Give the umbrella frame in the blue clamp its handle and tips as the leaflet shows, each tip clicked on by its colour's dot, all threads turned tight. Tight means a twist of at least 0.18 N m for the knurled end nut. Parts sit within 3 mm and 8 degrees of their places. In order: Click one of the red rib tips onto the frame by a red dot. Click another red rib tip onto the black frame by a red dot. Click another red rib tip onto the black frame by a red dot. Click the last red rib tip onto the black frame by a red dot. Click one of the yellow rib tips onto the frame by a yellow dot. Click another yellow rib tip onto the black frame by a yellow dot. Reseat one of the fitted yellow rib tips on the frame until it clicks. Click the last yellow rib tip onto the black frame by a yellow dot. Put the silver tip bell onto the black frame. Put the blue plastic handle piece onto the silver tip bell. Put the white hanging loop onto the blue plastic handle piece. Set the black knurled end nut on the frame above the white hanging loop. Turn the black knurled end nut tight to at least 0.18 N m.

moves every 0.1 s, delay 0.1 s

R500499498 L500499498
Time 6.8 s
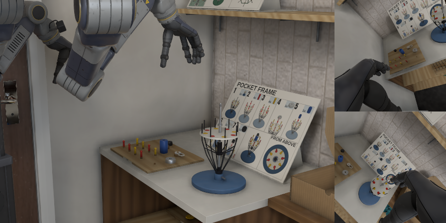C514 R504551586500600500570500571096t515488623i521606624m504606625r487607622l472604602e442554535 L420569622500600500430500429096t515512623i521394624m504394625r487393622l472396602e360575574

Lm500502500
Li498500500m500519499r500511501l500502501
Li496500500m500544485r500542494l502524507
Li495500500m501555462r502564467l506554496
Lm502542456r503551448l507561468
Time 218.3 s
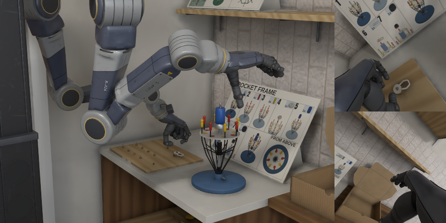C514 R550559531551582527572442539096t515488623i521606624m504606625r487607622l472604602e456581534 L506642669499600500415500447019t516477607i517429608m506457574r490460566l478461560e416581618

hold
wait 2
L500499500
L501499499
hold
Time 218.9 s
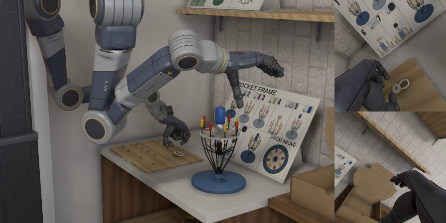C514 R549559531551582527572442539096t515488623i521606624m504606625r487607622l472604602e456581534 L506642669499600501415500447019t516477607i517429608m506457574r490460566l478461560e416581618

hold
hold
L499504501
L499509501
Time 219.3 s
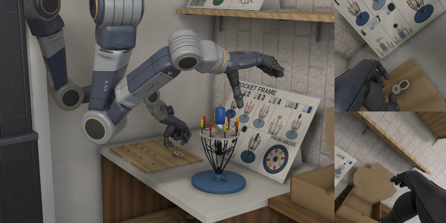C514 R549559531551582527572442539096t515488623i521606624m504606625r487607622l472604602e456581534 L506642669500600501415500447019t516477607i517429608m506457574r490460566l478461560e416581618

L499512501
L499512500
L499511500
L499509500t501496500i500504500
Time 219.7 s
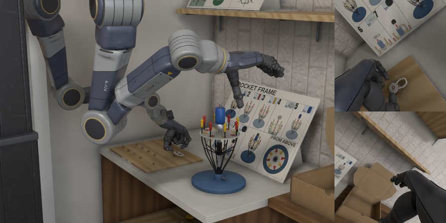C514 R550559531551582527572442539096t515488623i521606624m504606625r487607622l472604602e456581534 L506648670499600500415500447019t516477607i517429608m506457574r490460566l478461560e417580619

L499505499t501495500i500505500
L499502499
Li500505500
Li500505500
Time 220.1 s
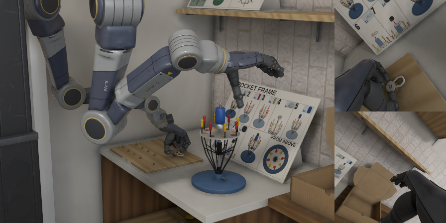C514 R549559531551582527572442539096t515488623i521606624m504606625r487607622l472604602e456581534 L506650670499600501415500447012t517472607i517434608m506457574r490460566l478461560e417580619

Lt500498500i501505500
Lt500497500i500499500
Lt500500499i500502499r500500499
Lt500499498i500503498m500500497r500500497l501500498
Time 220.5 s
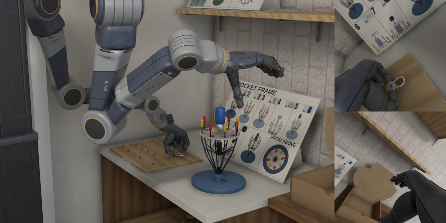C514 R549559531551582527572442539096t515488623i521606624m504606625r487607622l472604602e456581534 L506650670499600501415500447010t517471607i518435608m506457574r490460566l478461560e417580619

hold
Lt501498499i501504498m500500497r500500497l501500497
Lm500500497r500500497l501500497
Lt500498500m500500497r500500497
